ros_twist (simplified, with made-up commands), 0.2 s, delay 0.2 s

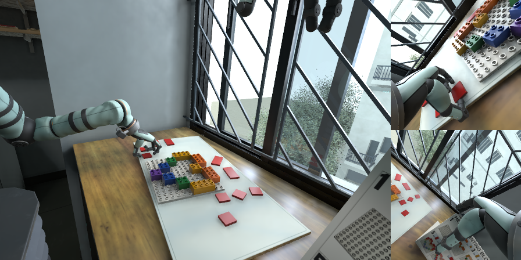R 470 -170 403, 0 0 -100, 100 0 0, 81, tips 13 -10 103, 18 89 104, 3 90 105. L 472 350 8, -1 1 -100, -100 0 1, 27, tips 13 -12 90, 13 -67 91, 5 -36 63. Camera 296 -316 356, 47 82 -33, 88 -48 5

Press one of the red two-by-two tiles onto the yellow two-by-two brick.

right_twist: {linear: {x: 0.000, y: 0.000, z: 0.000}, angular: {x: 0.00, y: 0.00, z: 0.00}}
right_gripper: {position: 0.081}
right_thumb: {thumb_x: 0.000, thumb_y: 0.000, thumb_z: 0.000}
right_index: {index_x: 0.000, index_y: 0.000, index_z: 0.000}
right_middle: {middle_x: 0.000, middle_y: 0.000, middle_z: 0.000}
left_twist: {linear: {x: -0.001, y: 0.000, z: -0.003}, angular: {x: 0.00, y: 0.00, z: 0.00}}
left_gripper: {position: 0.025}
left_thumb: {thumb_x: 0.005, thumb_y: -0.011, thumb_z: 0.000}
left_index: {index_x: 0.000, index_y: 0.011, index_z: 0.003}
left_middle: {middle_x: 0.000, middle_y: 0.000, middle_z: 0.000}
